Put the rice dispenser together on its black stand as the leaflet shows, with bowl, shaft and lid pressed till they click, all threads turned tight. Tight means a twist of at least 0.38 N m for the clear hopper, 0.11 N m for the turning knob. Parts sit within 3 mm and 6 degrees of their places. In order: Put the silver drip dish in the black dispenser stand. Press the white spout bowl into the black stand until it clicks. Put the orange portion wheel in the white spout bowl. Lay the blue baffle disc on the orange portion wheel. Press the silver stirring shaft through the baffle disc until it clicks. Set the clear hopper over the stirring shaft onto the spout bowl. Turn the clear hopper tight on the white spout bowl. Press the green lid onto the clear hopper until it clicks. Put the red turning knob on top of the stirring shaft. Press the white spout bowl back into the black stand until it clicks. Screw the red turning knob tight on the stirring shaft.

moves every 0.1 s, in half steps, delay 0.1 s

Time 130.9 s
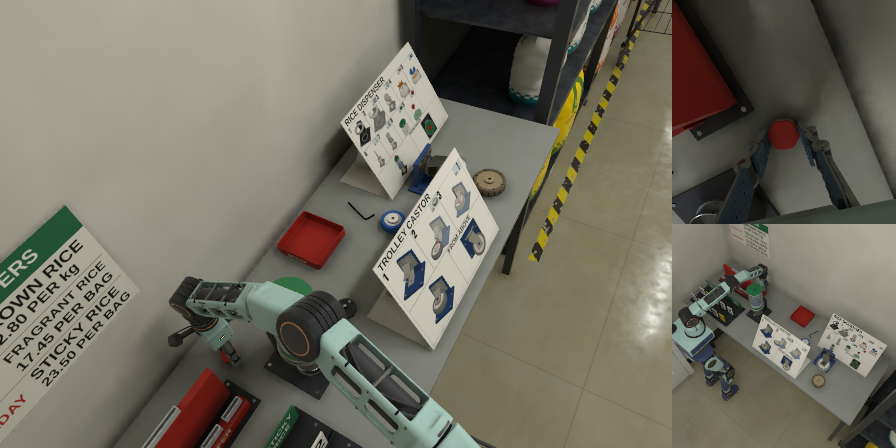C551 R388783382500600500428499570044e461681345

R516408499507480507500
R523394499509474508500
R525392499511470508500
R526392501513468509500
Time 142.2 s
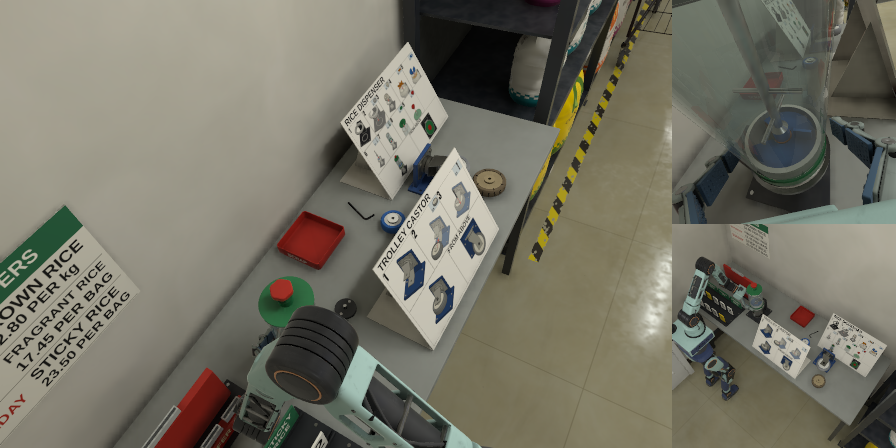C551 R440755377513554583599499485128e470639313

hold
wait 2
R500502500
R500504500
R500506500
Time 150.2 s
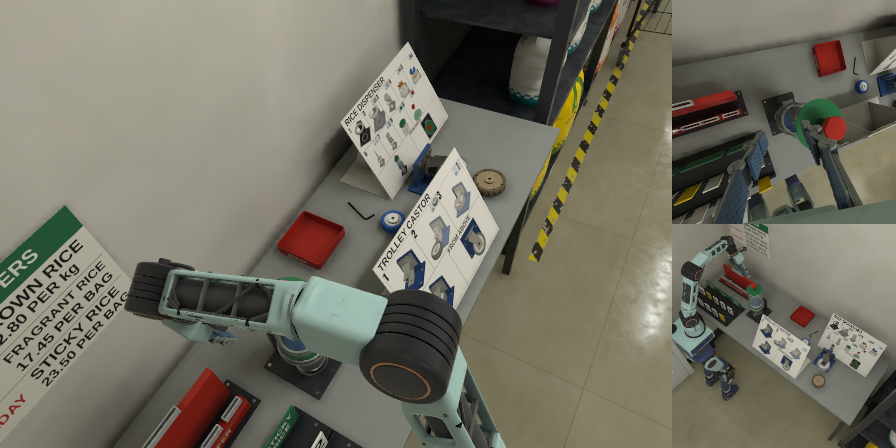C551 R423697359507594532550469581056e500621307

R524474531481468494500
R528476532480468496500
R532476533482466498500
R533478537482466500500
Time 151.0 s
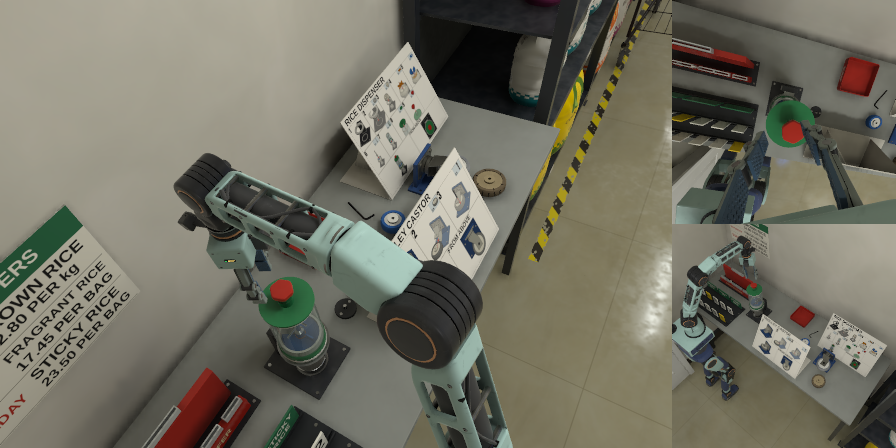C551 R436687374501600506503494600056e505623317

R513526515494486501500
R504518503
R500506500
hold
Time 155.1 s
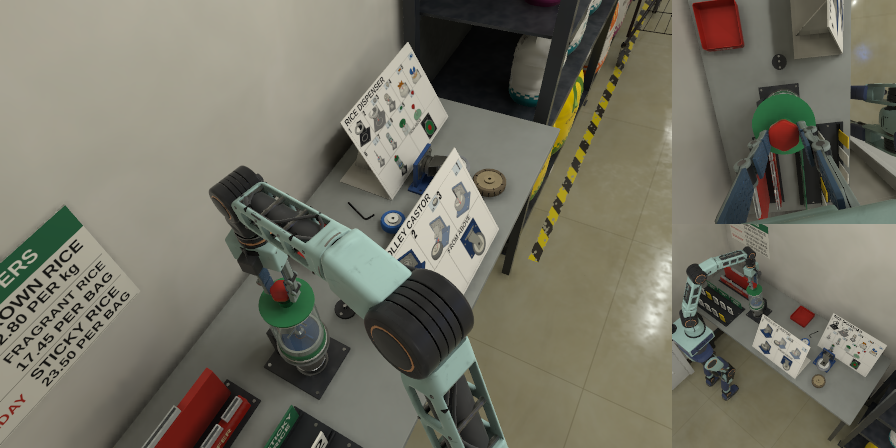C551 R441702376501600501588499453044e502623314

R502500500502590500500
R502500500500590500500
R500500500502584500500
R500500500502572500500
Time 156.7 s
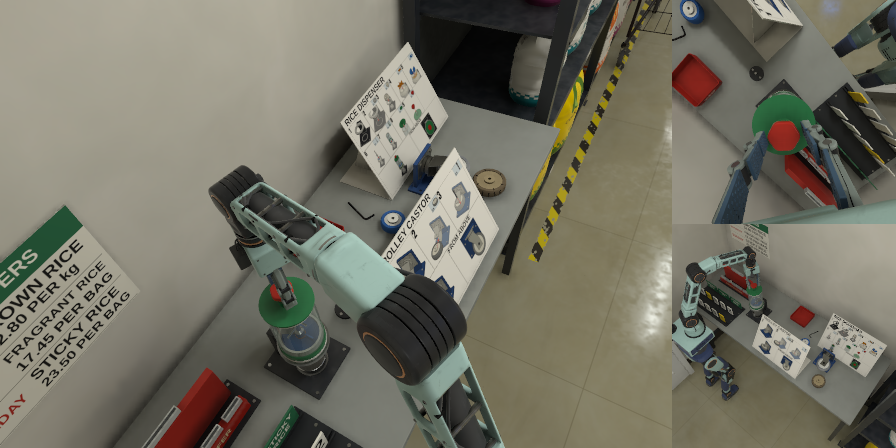C551 R441702377502600501559500419056e499623312

R500500500500406500500
R500500500500406500500
R500500500500406500500
R500500500500406498500
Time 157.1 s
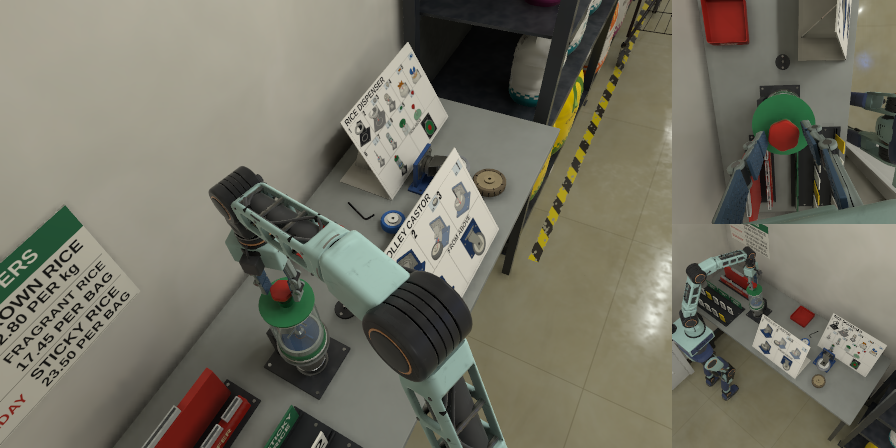C551 R441702377501600502597499478056e501623313

R500500500498406498500
R500500500498404500500
R500500500500406500500
R500500500502406500500
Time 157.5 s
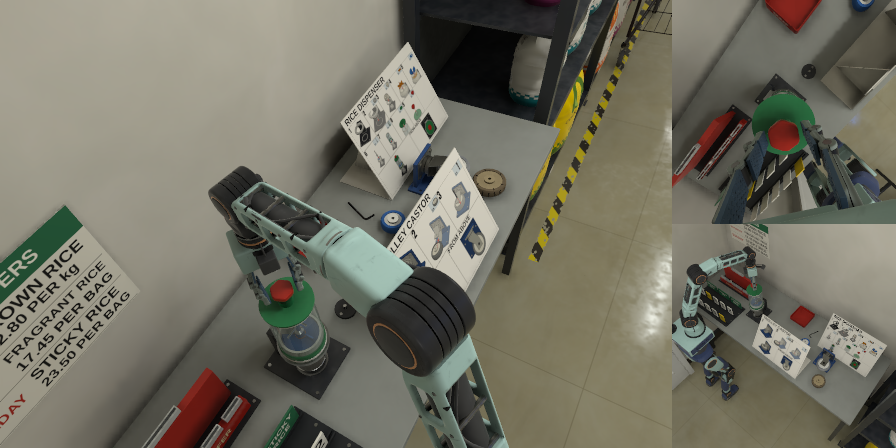C551 R441702377502600502588498547056e502623315

R500500500500406500500
R500500500500404500500
R500500500500406500500
R500498500500406500500
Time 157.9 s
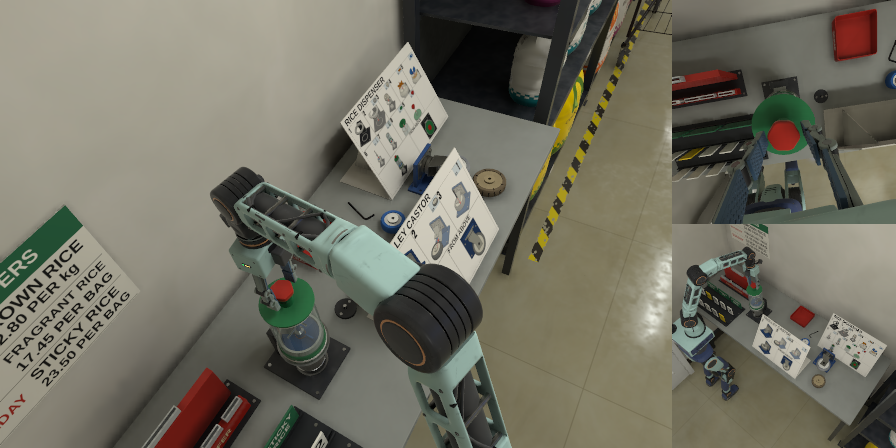C551 R441702377501600502536498593056e504623315

R500500500500406498500
R500500500500404498500
R500500498500406500500
R500500500500406500500
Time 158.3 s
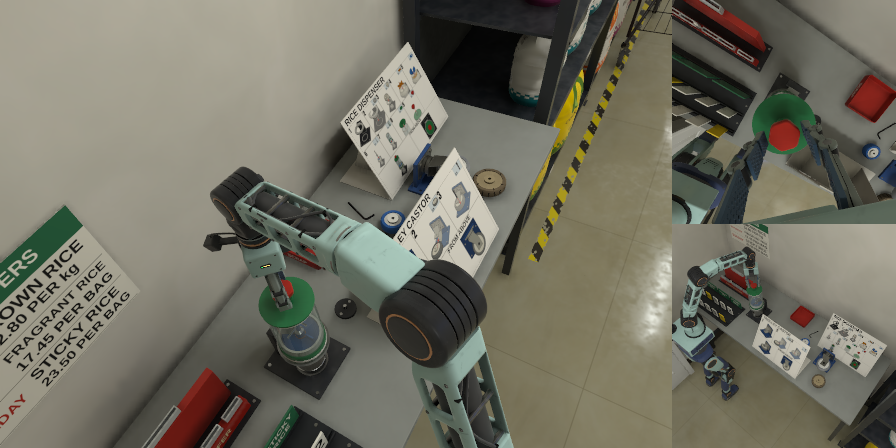C551 R441702376501600502466498594056e506623317

R500500500500406500500
R500500500500406500500
R500500500500404500500
R500500500500404498500
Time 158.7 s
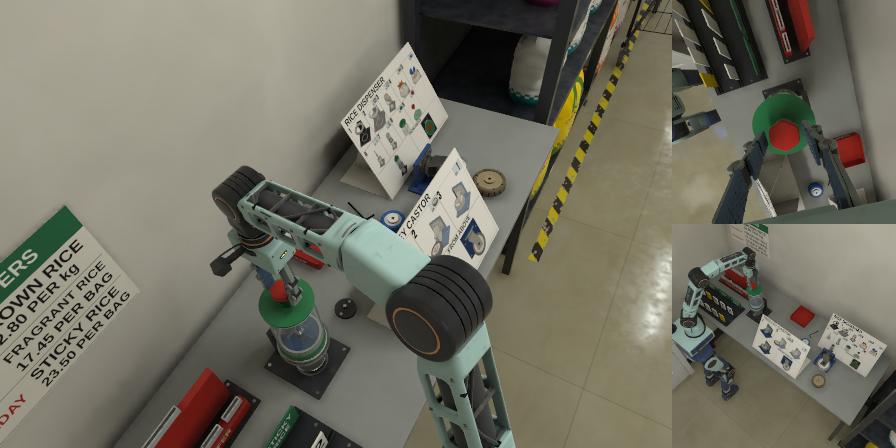C551 R441702376500600501413499549056e508624319

R500500500500420498500
R500500500500468500500
R500500500500514500500
R500500500500520500500
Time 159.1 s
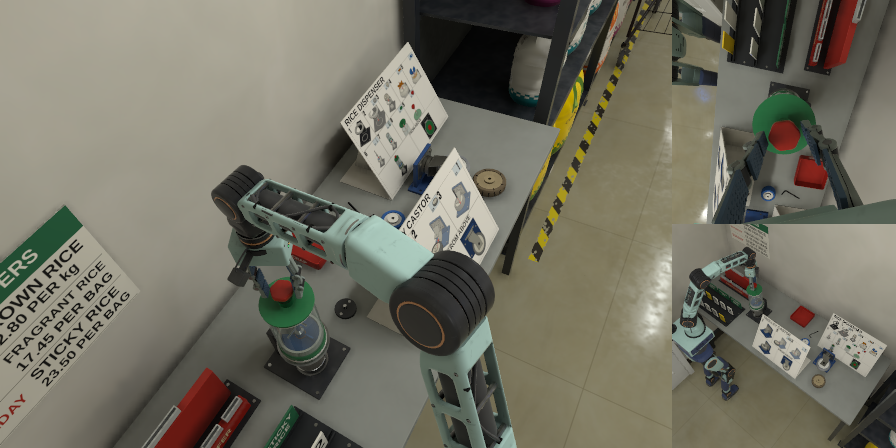C551 R441702377500600501401500511056e509624321

hold
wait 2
R500500502
hold
hold
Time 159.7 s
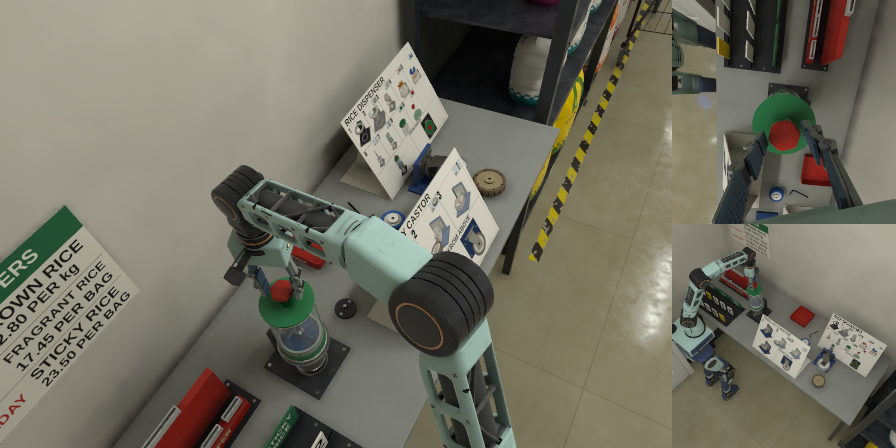C551 R441702377500600501402500517056e508624320

R500500500500500500485
hold
hold
hold
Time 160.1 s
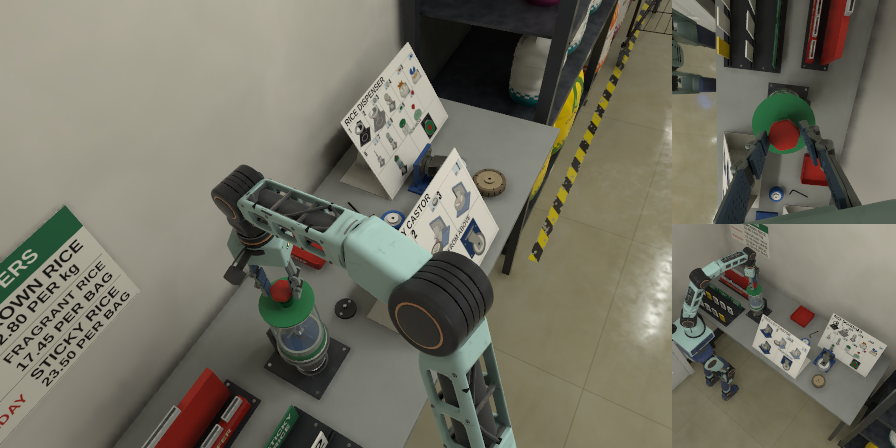C551 R441702377500600501402500517045e508624320

hold
R500500500500500500496
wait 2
R500500500500508500500
R500500500500520500500
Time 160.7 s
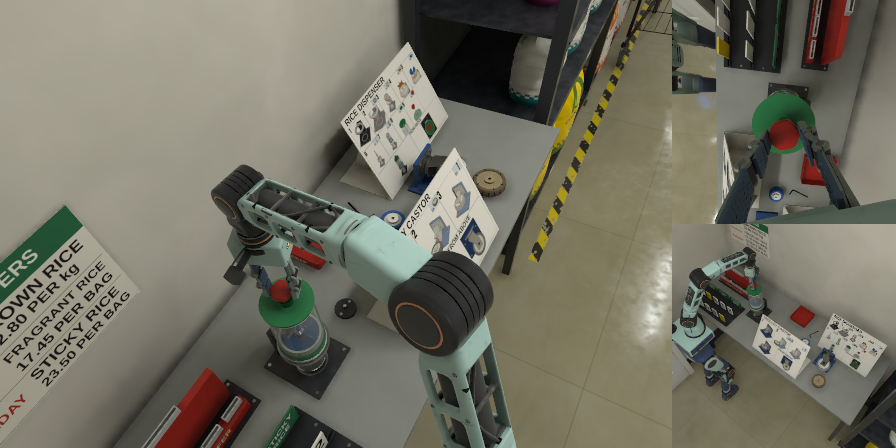C551 R441702377500600501402500518044e508624320

R500500500500536500500
R500500500498550500500
R500500500498566500500
R500500500500580500500
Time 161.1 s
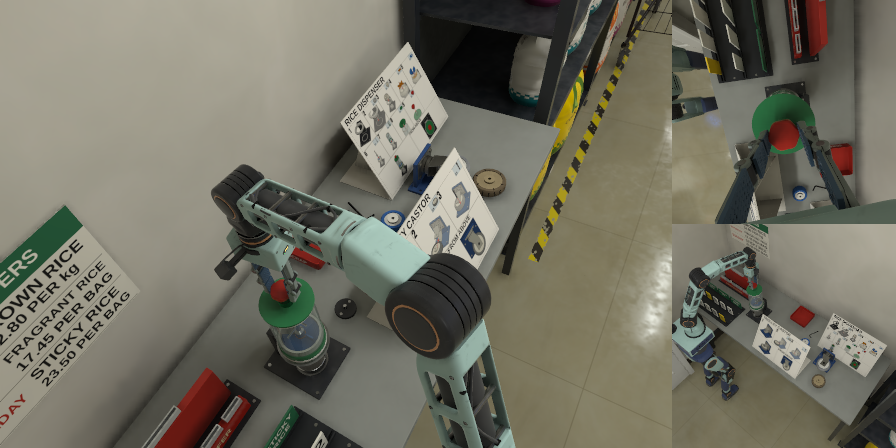C551 R441702377500600501412500547044e507624320

R500500500500586500500
R500500500500588500500
R500500500500590500500
R500500500500590500500
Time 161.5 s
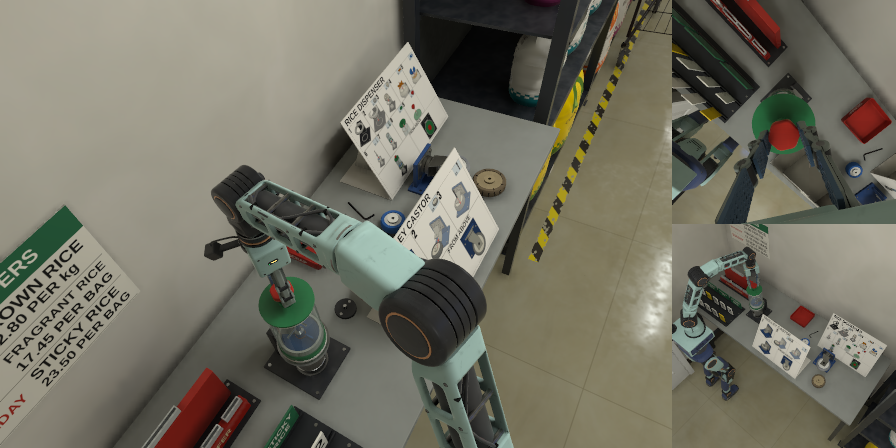C551 R441702377500600501458499591044e506623317

R500500502498590500500
R500500502498590500500
R500500500500590500500
R500500500500590500500
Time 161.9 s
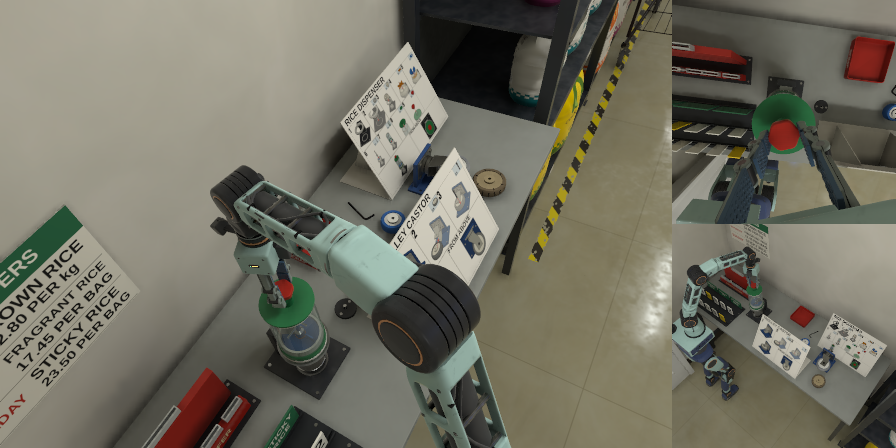C551 R441702377501600501525499597044e504623316

R500500502500590502500
R500500502500590500500
R500500502500590500500
R500500502500590500500
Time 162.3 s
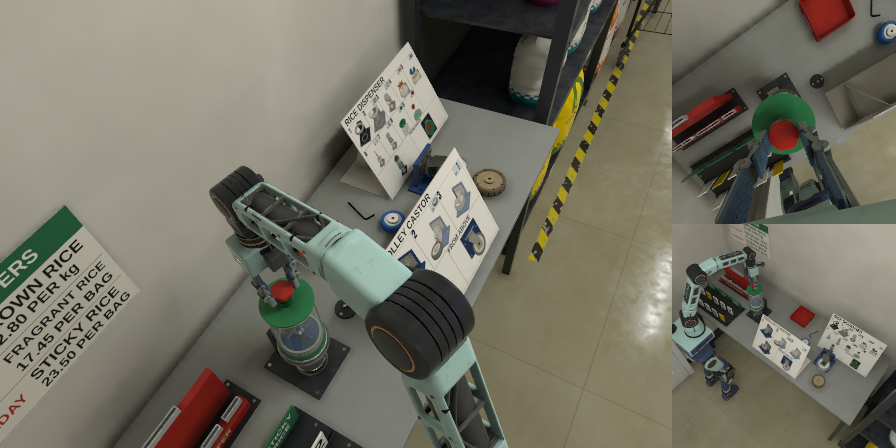C551 R441702376501600501580498560044e502623314

R500500502500590500500
R500500502500590500500
R500500500500590500500
R502500500498590500500
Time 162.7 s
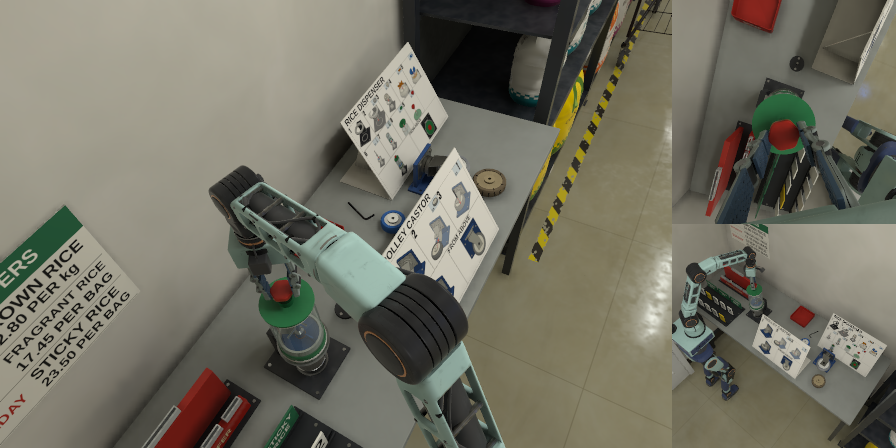C551 R441702376501600501600499496044e500623313

R502500500498590500500
R502500500498590500500
R500500500500590500500
R500500500500588500500
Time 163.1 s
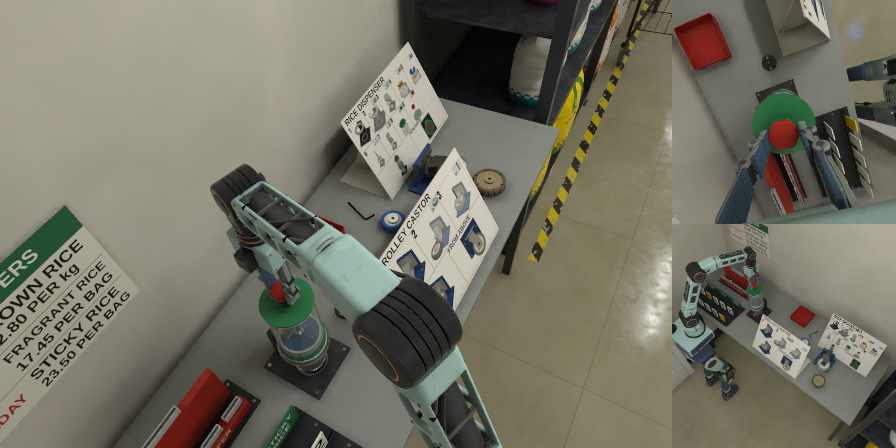C551 R441702376501600500575499434044e498623312

R500500500500584500500
R500500500500574500500
R500500500500560500500
R500500500500544500500
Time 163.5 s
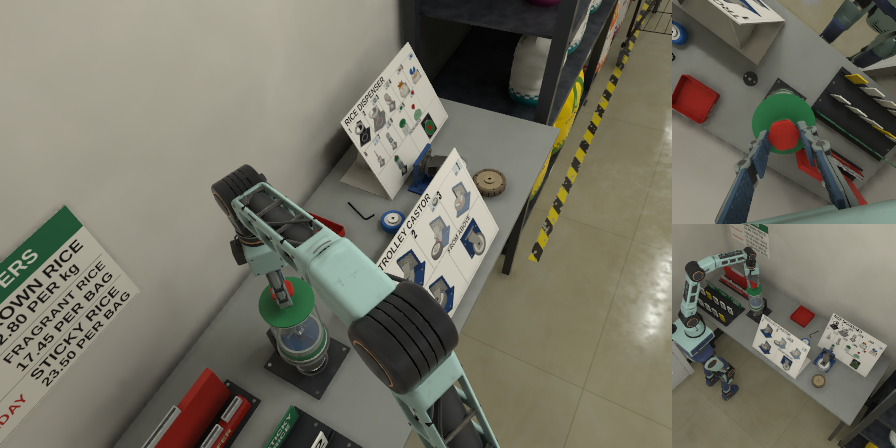C551 R441702376500600500526500403044e497623310

R500500500500526500512
hold
R500500500500502500500
hold
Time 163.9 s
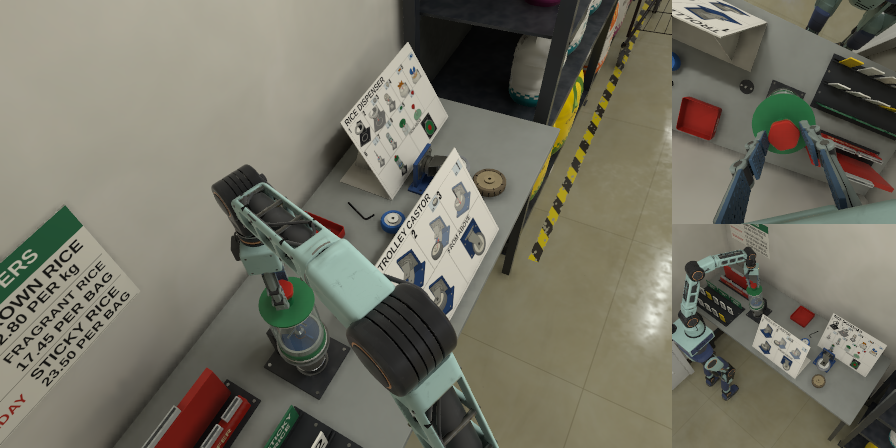C551 R441702376500600500510500400056e496623310

R500500500500478500500
R500500500500440498500
R500500500500414498500
R500500500500406500500
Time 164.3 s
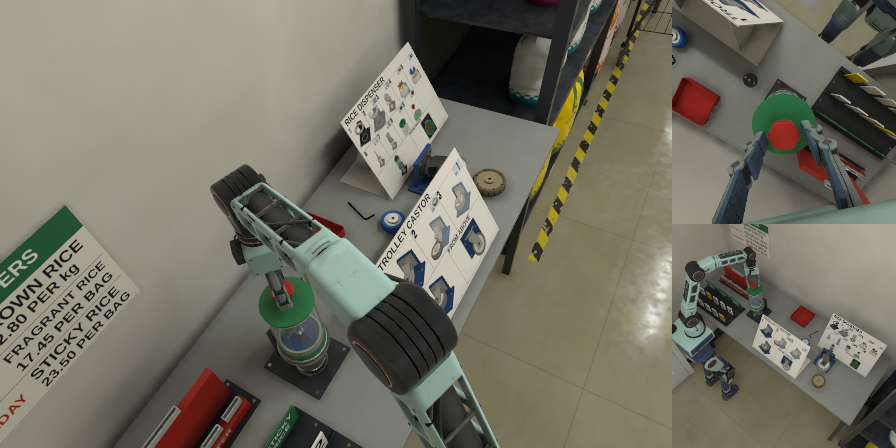C551 R441702377501600500538500407056e497623310

R502500500500406500500
R500500500500406500500
R500500500500404500500
R500500500500404500500
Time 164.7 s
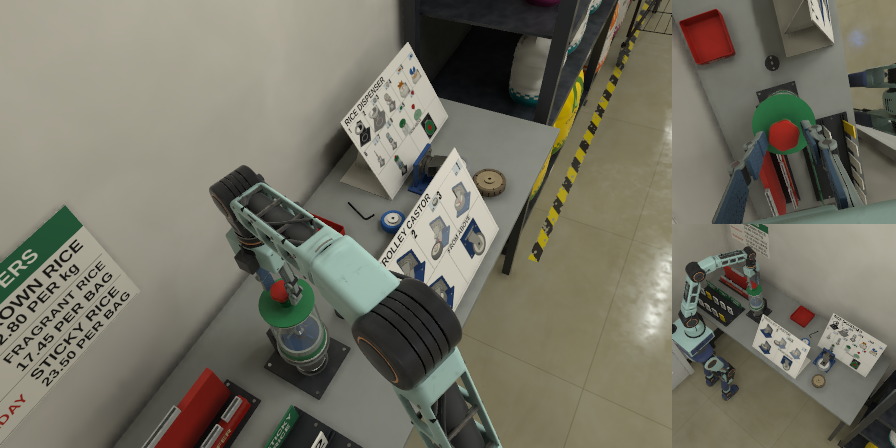C551 R441702377501600500589499454056e498623311

R500500500502406500500
R500500500502406500500
R500500500500406500500
R500500500500404500500
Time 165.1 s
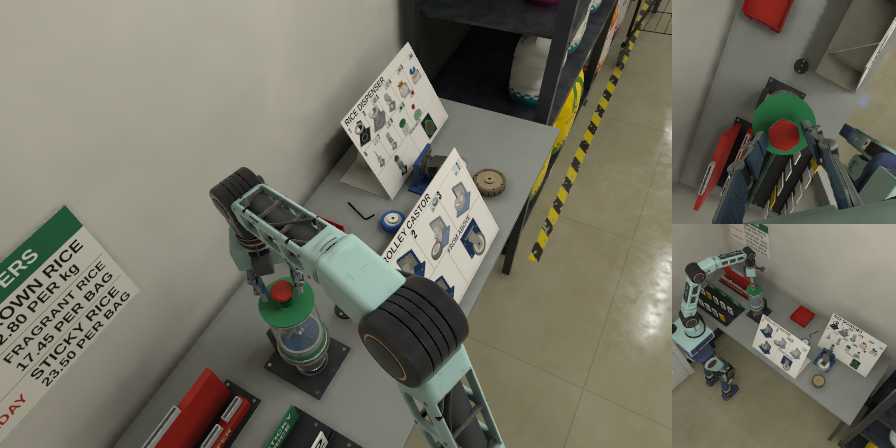C551 R441702376501600502597499524056e500623312

R500500500500404500500
R500498500500406498500
R500498500500406498500
R500500500500404500500
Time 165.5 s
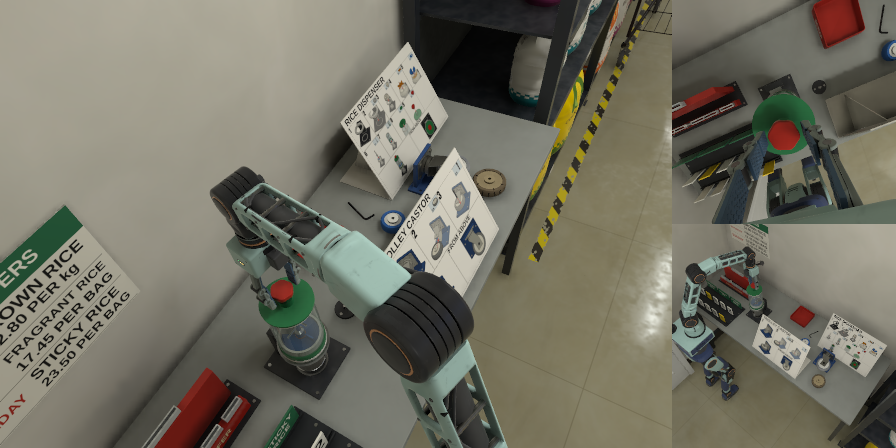C551 R441702377501600502557498582056e501623313

R500500500500406500500
R500500500502404500500
R500500500502406500500
R500500498500406498500
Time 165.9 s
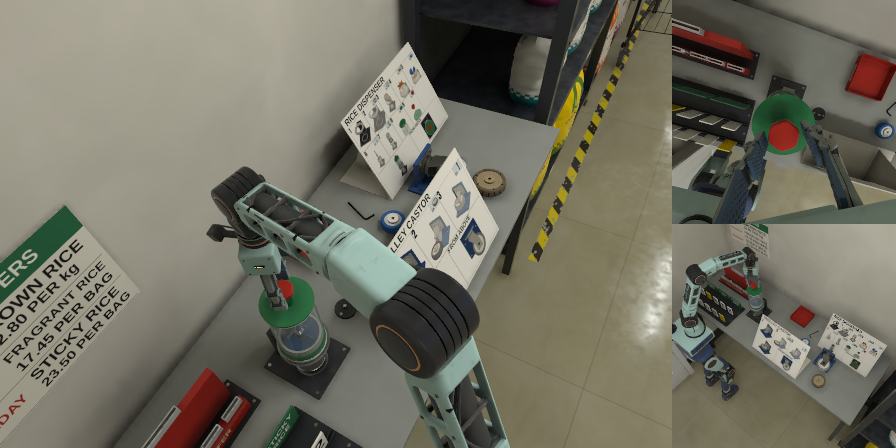C551 R441702377500600502490498599056e503623314

R500500500500404498500
R500500500500404500500
R500500500500404500500
R500500500502406500500
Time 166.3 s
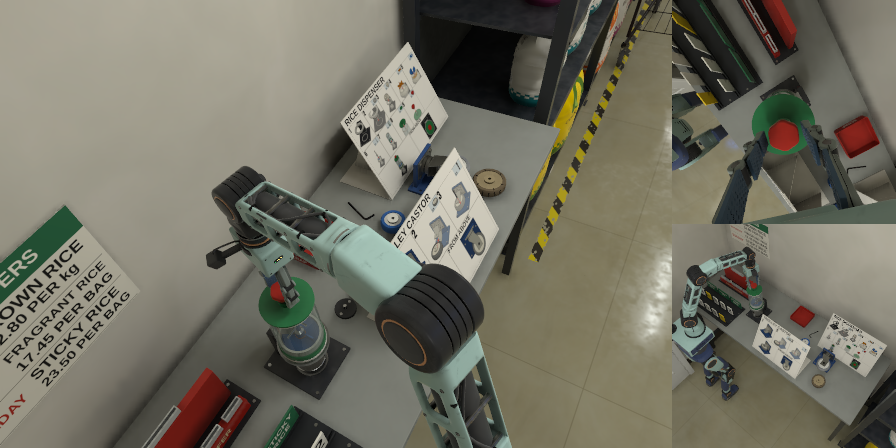C551 R441702377500600502427498568056e505623315

R500500500502406500500
R500500500500422500500
R500500500498474500500
R500500500500516502500
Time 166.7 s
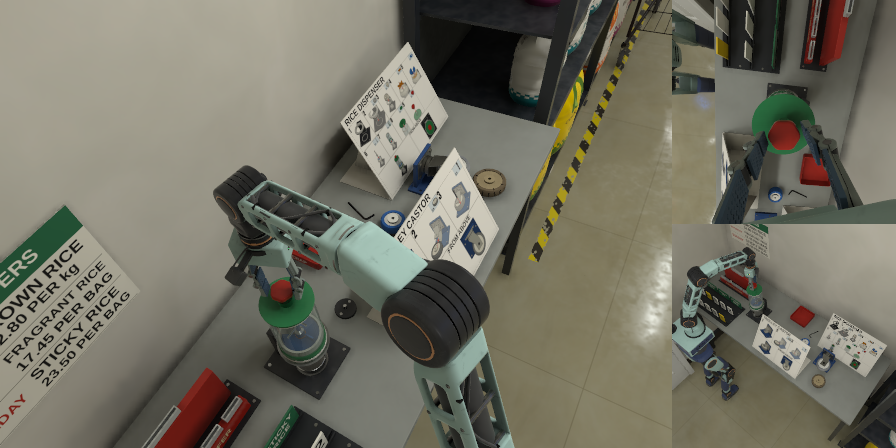C551 R441702376499600501401499515056e506623317

R500500500500518502500
R500498498500506500500
hold
hold
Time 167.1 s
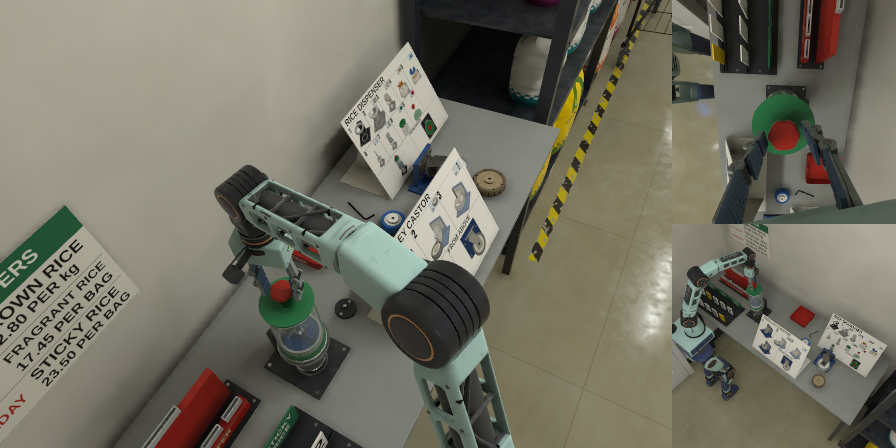C551 R441702376499600501403498525056e506623317

R502502502501500496500
R502504502501500494500
hold
hold
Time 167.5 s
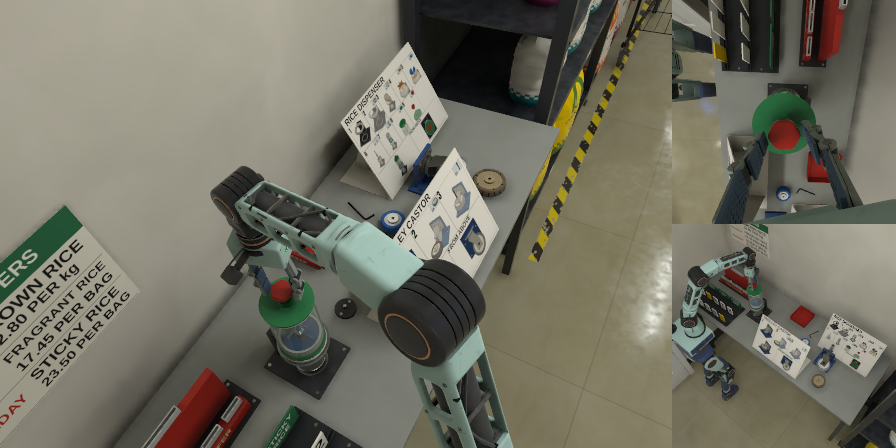C551 R441702377501600502403501525056e505623317

hold
R500500502500500500485
hold
hold
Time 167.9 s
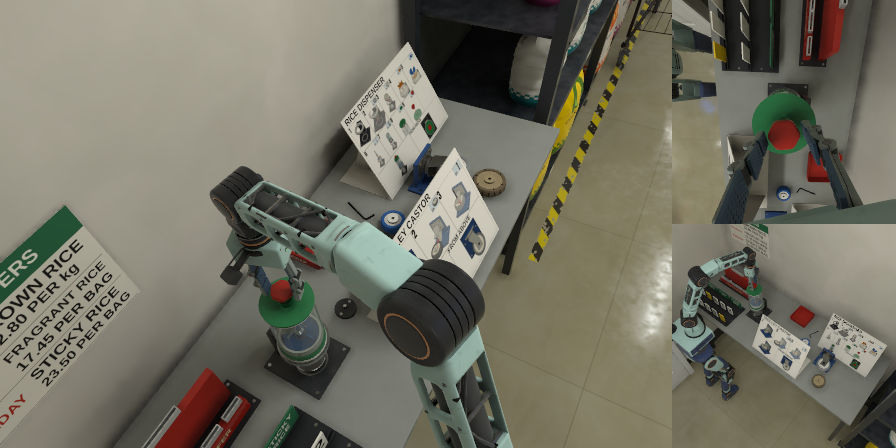C551 R441702377501600502403501525054e505624317

hold
hold
hold
R500500500500500500496
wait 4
R500500500500508500500
R500500500500520500500
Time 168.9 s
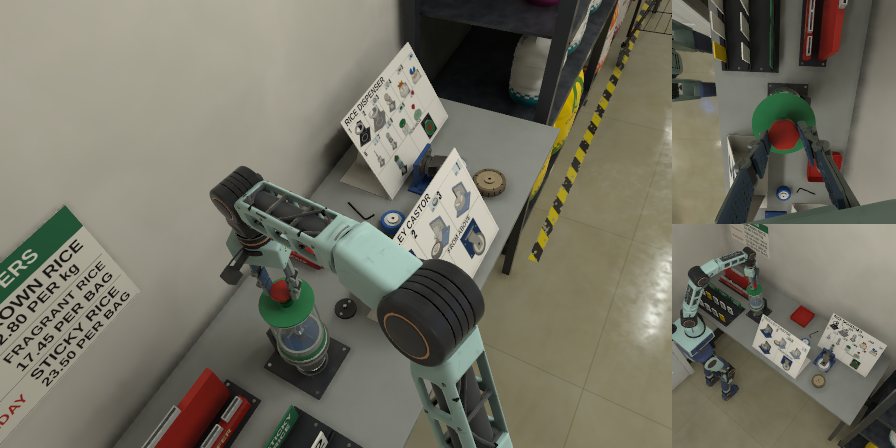C551 R441702377501600502403501525044e505624317

R500500500500536500500
R500500500500550500500
R500500500500566500500
R500500500500578500500
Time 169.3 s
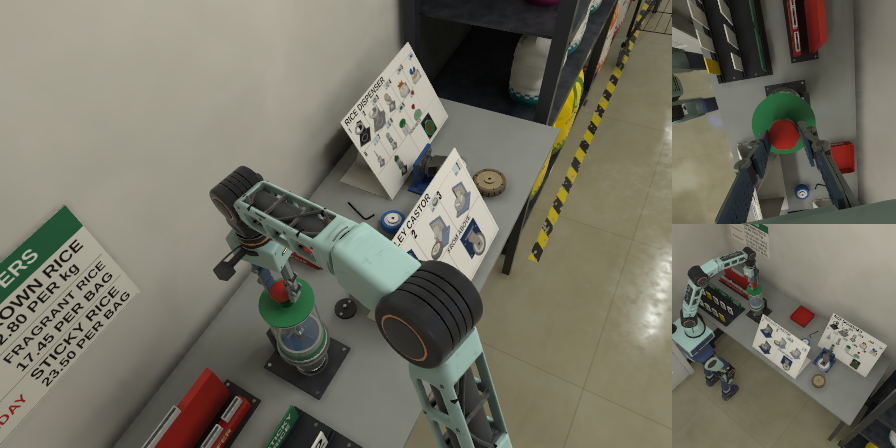C551 R441702377501600502412501548044e504624317

R500500500500586500500
R500500500500590500500
R500500500502590500500
R498500500502588500500
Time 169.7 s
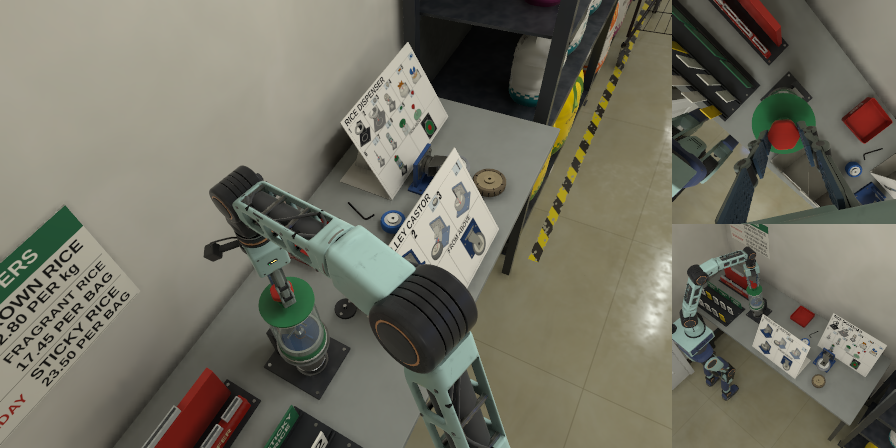C551 R442702377502600501458500591044e503623315

R500500502502590502500
R500500502502590500500
R500500502502590500500
R500500502502590500500
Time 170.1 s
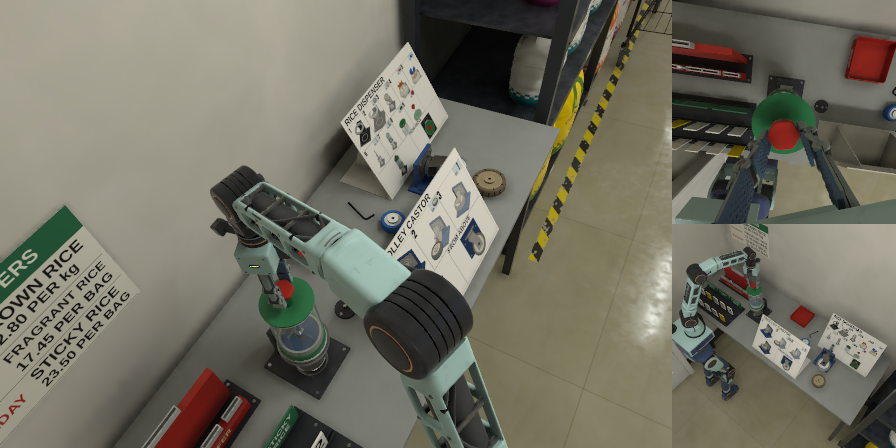C551 R442702376502600501523499597044e501623314

R500500502502590500500
R500500502500588500500
R500500502500590498500
R500500502500590498500
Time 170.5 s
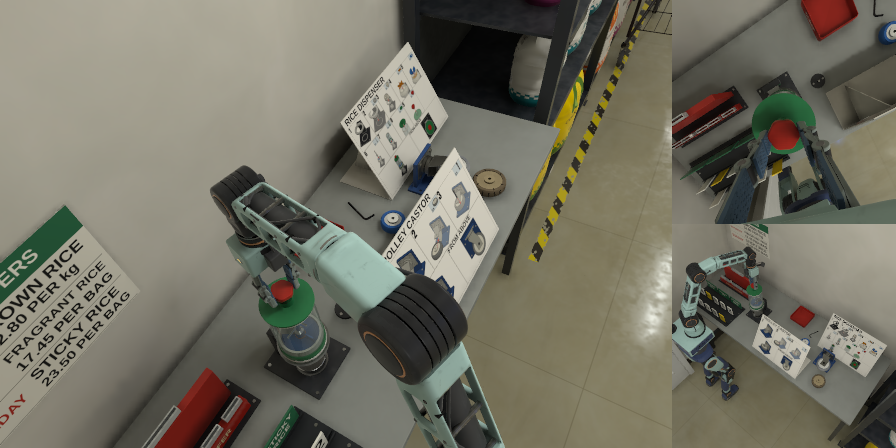C551 R441702376501600500579499561044e499623313

R500500502500588500500
R500500502502590500500
R500500502502590500500
R502500502500588500500
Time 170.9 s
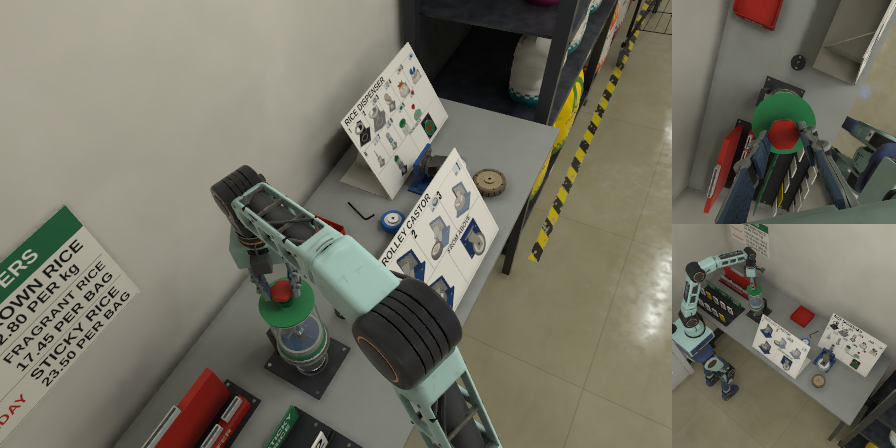C551 R441702376501600500600499498044e498623311

R502500502500590500500
R500500502500590500500
R502500500502590500500
R502500500502588500500
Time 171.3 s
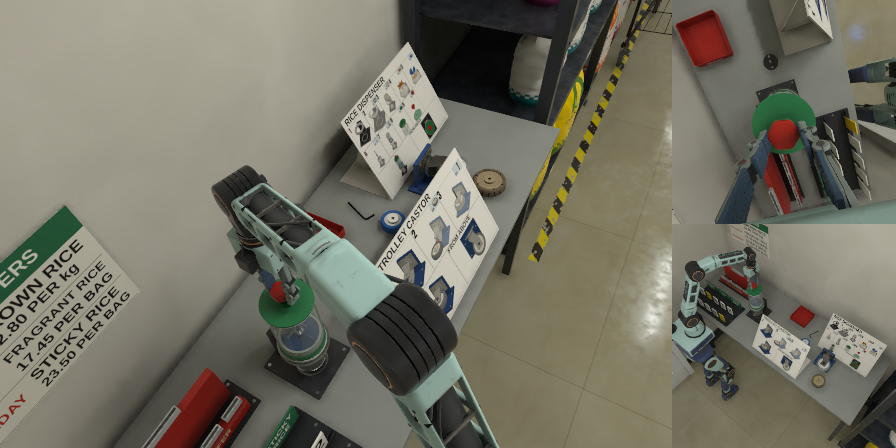C551 R441702376500600500577500436044e496623310

R502500500500584500500
R502500500500574500500
R500498500502558500500
R500498500502542500500
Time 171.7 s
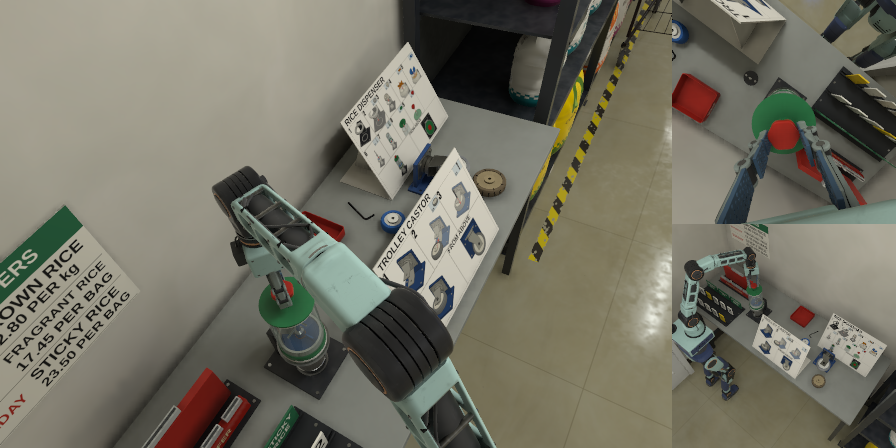C551 R441702376500600500526500403044e495623308

R502498500500528500512
hold
R500500500
hold
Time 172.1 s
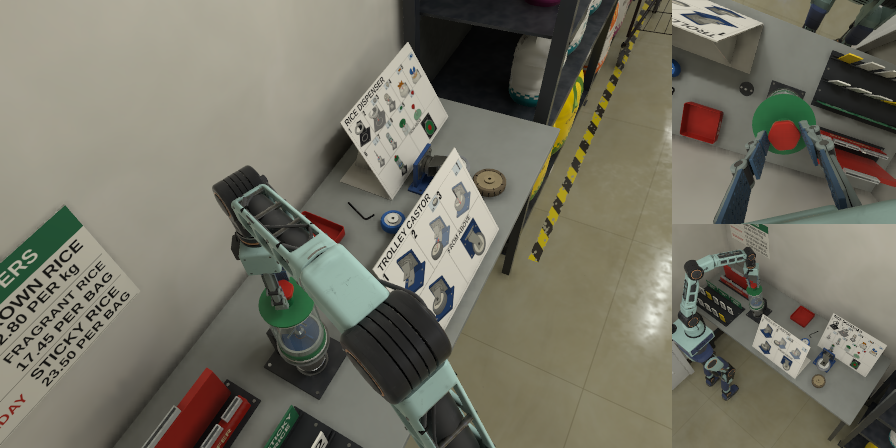C551 R441702377500600500504500400056e495623308

R498502498500478500500
R498500498500442498500
R500500500500416498500
R500500500498404500500
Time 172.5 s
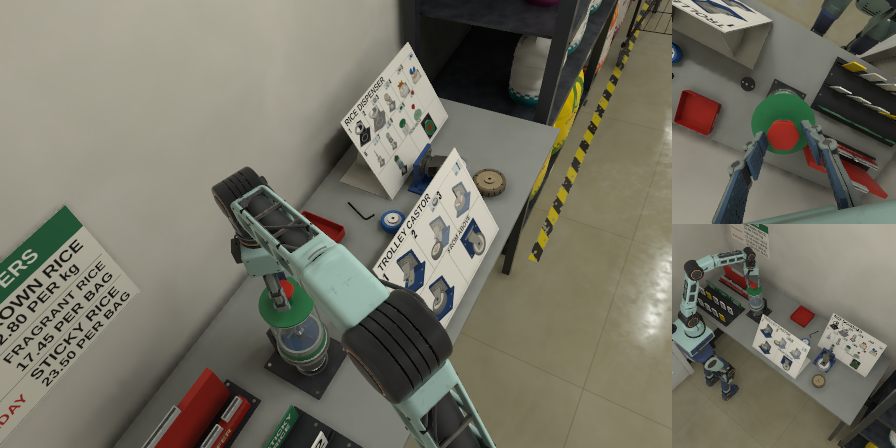C551 R441702376500600501524501403056e495623308

R500500500498406500500
R500500500500406500500
R500500500500406498500
R500500500500406498500
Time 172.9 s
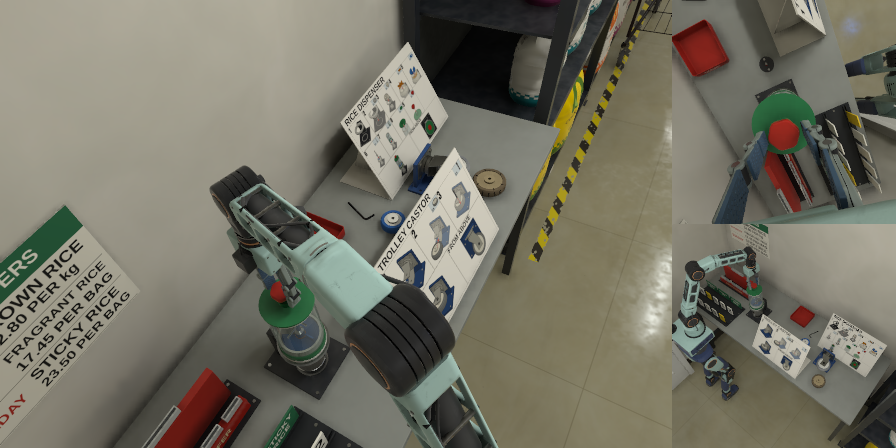C551 R441702376501600500582499442056e496623310

R500500500498406500500
R502500500498406500500
R500500500498404498500
R500500500500404498500
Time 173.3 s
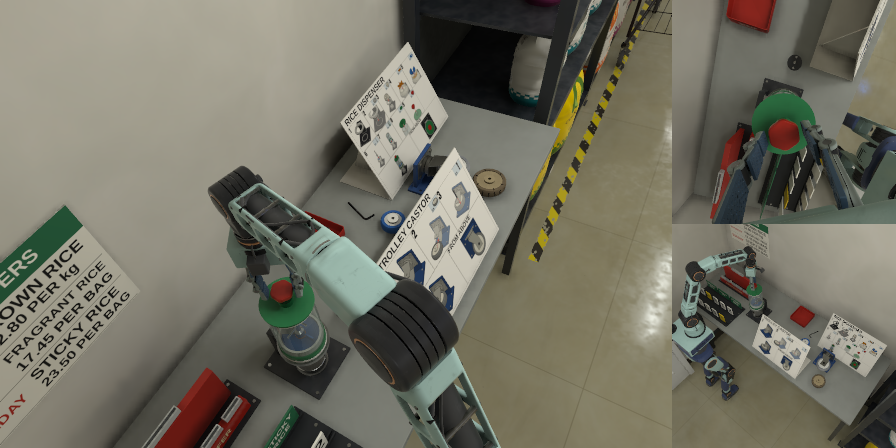C551 R441702376502600500600498509056e497623311

R500500500500406500500
R502500500498406500500
R500500500498404498500
R498500500500406498500
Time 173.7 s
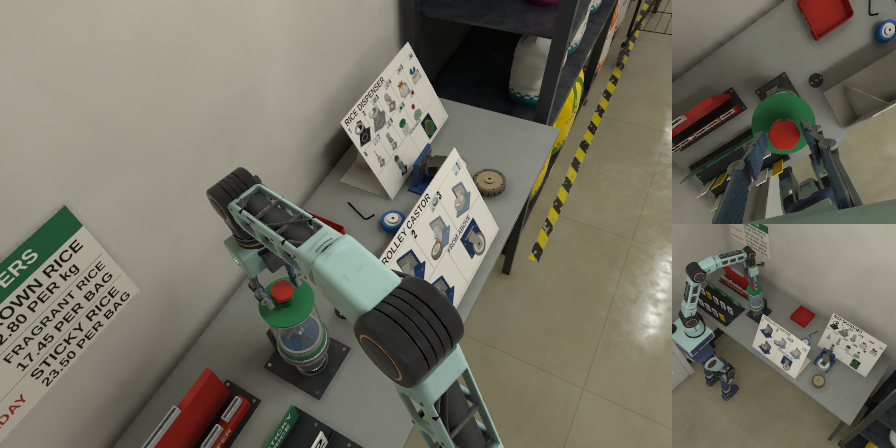C551 R441702376503600501569497572056e499623312

R500500500500406500500
R502500500500404500500
R500500500500406500500
R498500500500406500500
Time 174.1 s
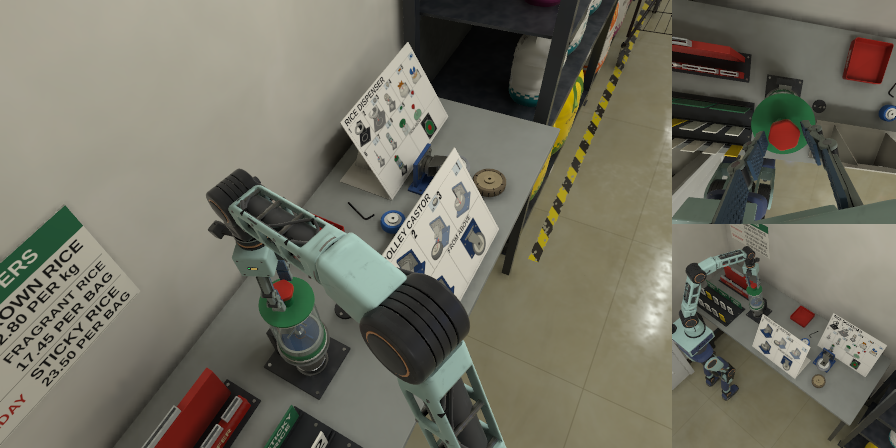C551 R441702376503600503505497600056e500623313

R500500500500406500500
R500500500498404498500
R500500500498404498500
R500500500500406500500
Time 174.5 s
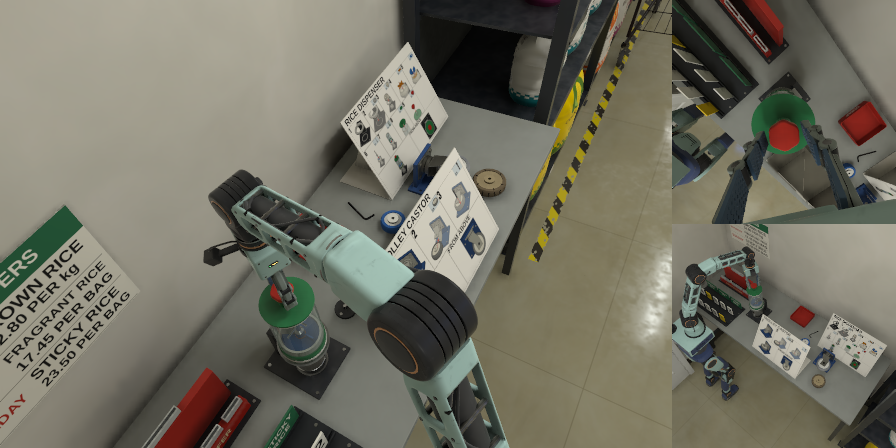C551 R441702376502600503438498579056e502623314

R500500500500406500500
R500498500500422500500
R500500500498474500500
R500500500500514500500
